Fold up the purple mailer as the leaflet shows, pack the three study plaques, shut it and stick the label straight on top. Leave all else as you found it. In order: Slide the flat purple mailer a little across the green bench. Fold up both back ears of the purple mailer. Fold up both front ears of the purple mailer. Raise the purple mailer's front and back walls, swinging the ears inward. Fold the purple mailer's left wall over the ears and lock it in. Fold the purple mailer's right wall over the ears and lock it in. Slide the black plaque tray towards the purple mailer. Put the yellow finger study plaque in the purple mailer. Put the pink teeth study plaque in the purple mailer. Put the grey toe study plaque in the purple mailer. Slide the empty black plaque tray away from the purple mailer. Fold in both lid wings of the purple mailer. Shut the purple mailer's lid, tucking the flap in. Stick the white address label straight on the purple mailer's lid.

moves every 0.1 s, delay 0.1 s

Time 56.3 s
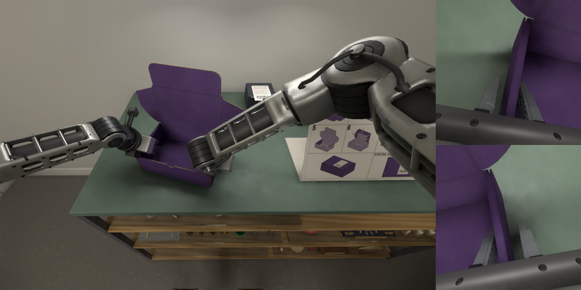C548 R502623339516586549596499471032e550532308 L444624355515586549596499471030e389557276 E500549

R499461500 L499462501500500500503
R502447500 L497447500497500501500
R506447500499501501500 L491449496492500503504
R518454502 L479460494489500503500
R532463503 L464472491488500503503
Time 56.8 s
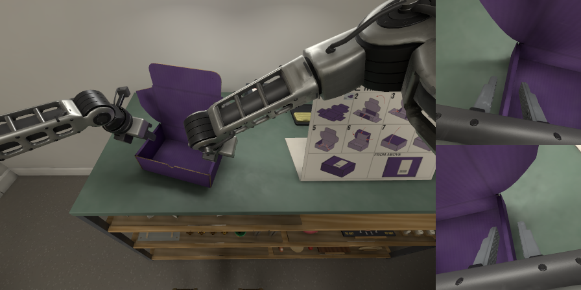C548 R503604339516586549596499471032e556519308 L442606354514588545596500471037e387550276 E500549

R543473503499500500500 L454482489488500504500
R550483503 L451487489489500504500
R553489505499501500500 L465492492492500502500
R553491508499501500500 L484497496
R547492519
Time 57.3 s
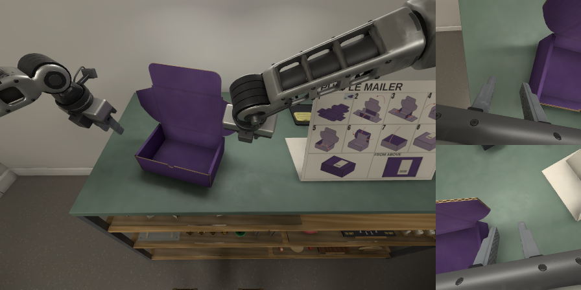C549 R525590340515586548596499471032e579509301 L421596349509596527596500471040e382542271 E500549

R540495531499500500500
R527497542498500500500
R515500550498501500500
R506501554e482509512
R503502554500501500514e477511514
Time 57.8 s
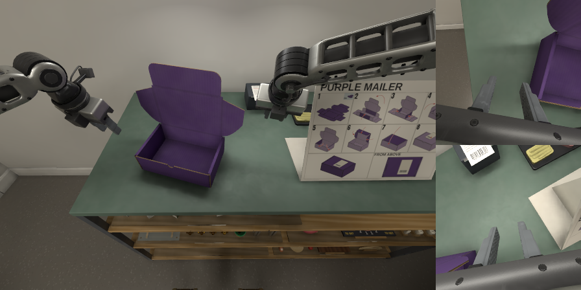C548 R543588358515588545595499470032e590510297 L420595349508596526596499471040e381542271 E500549

R504503542500505500500
R506504525500512500513
R507504515501516500500
R508504512501517500514
R508505512500518500500
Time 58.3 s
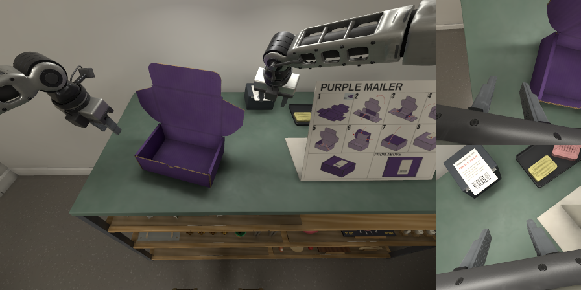C549 R547589377521588542590499456059e580516303 L421595349508596526596500471040e381542271 E500549

R508505513500518500513
R508505513501517500500
R508505512501517500514
R508504512501517500500
R508504512500517500500
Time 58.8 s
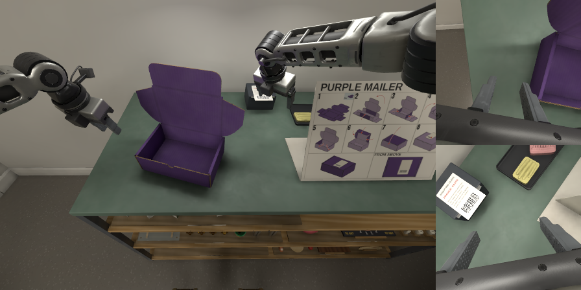C549 R551592383534588534571499430100e569522307 L421595349508596526596500471040e381542271 E500549

R506503508500512500500
R502502503
hold
hold
hold
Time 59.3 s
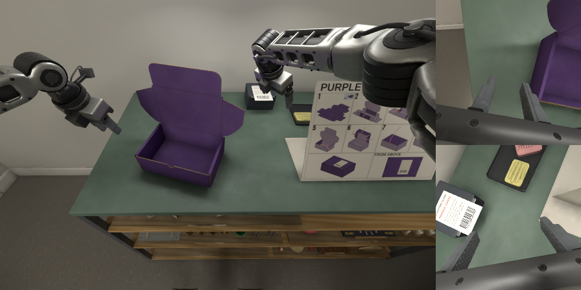C548 R553593387539588527558500419100e561527308 L421595349508596526596500471040e381542271 E500549

hold
hold
R501499500
hold
R501500500
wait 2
R500500500500501500500
R501500499
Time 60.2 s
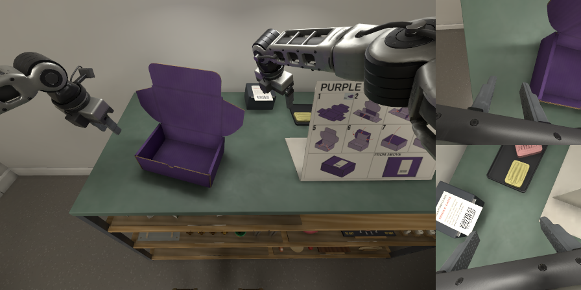C549 R554593387539588527558500419100e562527308 L421596349508596526596499471040e381542271 E500549

R502500499 B500500501
L499500499 B500500502
R501500500 L498500499 B500500503
R501500500 L498500499 B500500504
R503500499 L498500499 B500500505
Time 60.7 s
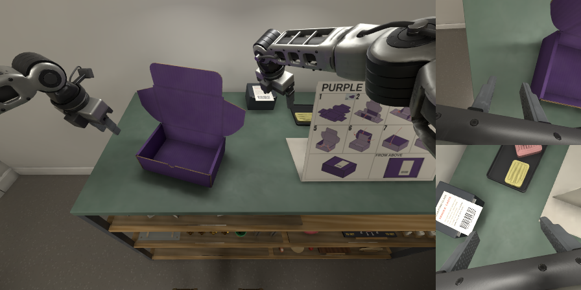C549 R555593386539588527558500418100e562527308 L420595349508596526596500471040e381542271 E500549

R505500498500501500500 L498500499500499500500 B500500506
R506500498 L498500499 B500500507
R506500498500501500500 L499500499 B500500508
R507500498500501500500 L499500499 B500500508
R509500497500502500500 L498500499 B500500509
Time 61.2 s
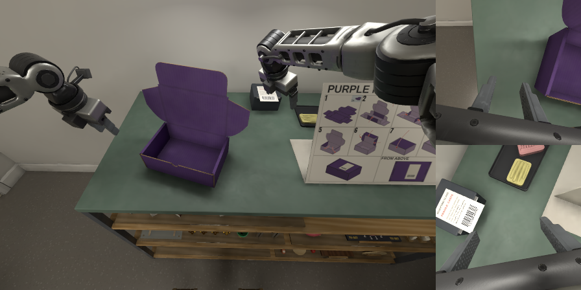C549 R557593385539588527557500418100e565526307 L419595348508596526596499472040e381542270 E500549

R510500497500502500500 L498500499 B500500510
R510500496500502500500 L498500498 B500500511
R511500496500502500500 L498501498500499500500 B500500511
R512500495500502500500 B500500512
R513500495500502500500 L499500499 B500500513
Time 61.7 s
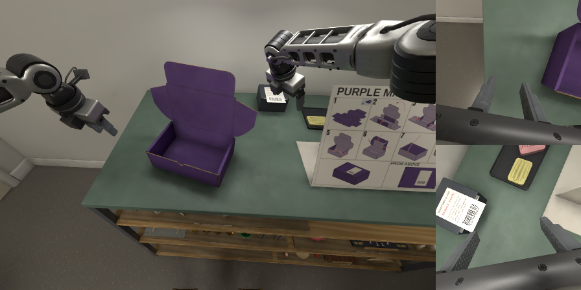C549 R563593384540588525554500416100e570525307 L418596347508596527596499473040e380542270 E500549

R513500495500502500500 L498500499 B500500514
R514500495500503500500 L498500499 B500500515
R515500494500503500500 L498500499 B500500515
R516500493500503500500 L499500499500499500500 B500500516
R517500492500503500500 L499500499 B500500517
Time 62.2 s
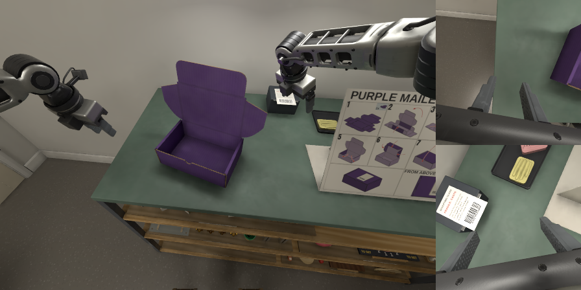C549 R570593381542588524550500413100e576523305 L417596347508596527596500473040e380542269 E500549

R517500492500503500500 L499500499 B500500518
R518500492500503500500 L499500499 B500500518
R519500491500504500500 L499500499 B500500518
R520500490500504500500 B500500519
R520500489499504500500 L499500499 B500500520
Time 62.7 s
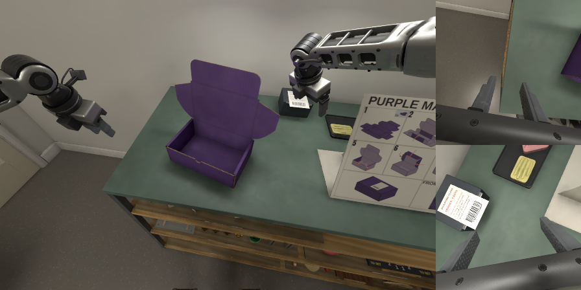C549 R580593376543588521544500410100e584521302 L417596346508596527597500474040e380542269 E500549

R520500489500504500500 L498500499 B500500520
R520500489500504500500e513494493 L498500499500499500500 B500500521
R521500488500504500500 Le499495500 B500500522
R521499487500504500500 L499500499 B500500522
R522500486500504500500 B500500522
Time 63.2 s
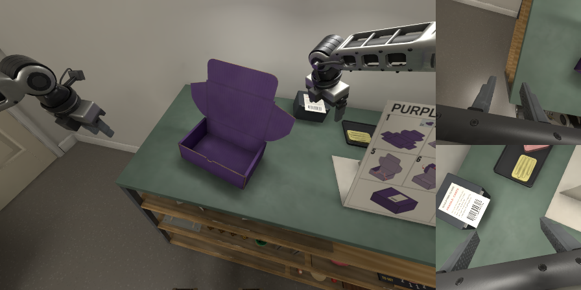C549 R591593370544588518537500407100e592519298 L416595346507596527597500475040e379540268 E500549

R523500486500504500500 L499500499 B500500523
R522500486499504500500 B500500523
R522500485499505500500 L499500500 B500500523
R523500484500505500500 L499500500 B500500524
R523500483500505500500 L499500499 B500500525
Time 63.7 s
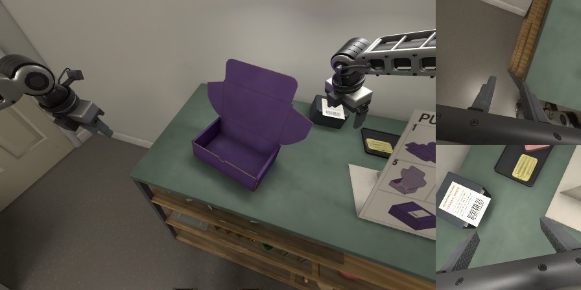C549 R603593362545588514530500405100e601517292 L416595346507596527597499475040e379540268 E500549

R522500482500505499500 L499500499 B500500525
R523500481500505499500 B500500525
R523500481500505500500 B500500525
R523500481500505500500 B500500525
R523500480500505500500 L499500500 B500500525
